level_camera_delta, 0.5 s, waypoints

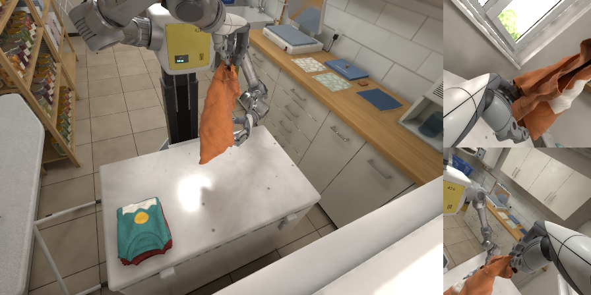R 47 267 570, 18 97 19, 66 -26 70, 0, tips 17 39 135, 25 54 136, 7 54 137, -11 51 131. L 61 587 614, -96 6 -29, -29 -1 96, 71, tips 12 -8 134, 25 -95 135, 7 -94 135, -12 -95 131. Base. Camera 829, 6 74 66, 100 -9 0

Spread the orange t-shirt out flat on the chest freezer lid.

R500500500t507547473i493474486m497483491 L490500496500500501500t500500500i500500500m500500500r500500500 B500500500
